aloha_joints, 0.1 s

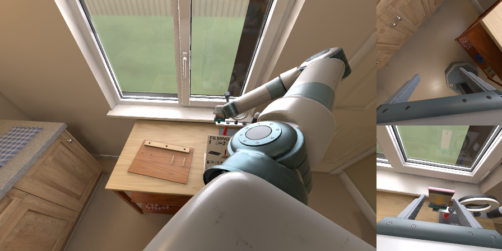R joints 55 99 -103 115 11 -53 120, 370 -757 1052, 41 -58 -70, -82 -57 0, 90. L joints 40 58 -52 123 67 -97 55, 464 331 1058, 0 0 -100, 0 -100 0, 128. Torso joints 947. Base. Head -51 47. Camera 104 -64 1673, 43 -53 -73, -78 -63 0
[0.703, 1.019, -0.905, 2.155, 1.161, -1.698, 0.962, 1.00, 0.964, 1.731, -1.793, 2.010, 0.191, -0.932, 2.086, 0.71, 0.947, 0.000, 0.000, 0.000, -0.892, 0.814]

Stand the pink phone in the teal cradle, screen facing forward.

[0.703, 1.020, -0.904, 2.157, 1.163, -1.699, 0.963, 1.00, 0.995, 1.798, -1.781, 2.129, 0.218, -0.996, 2.045, 0.71, 0.947, 0.000, 0.000, 0.000, -0.890, 0.814]
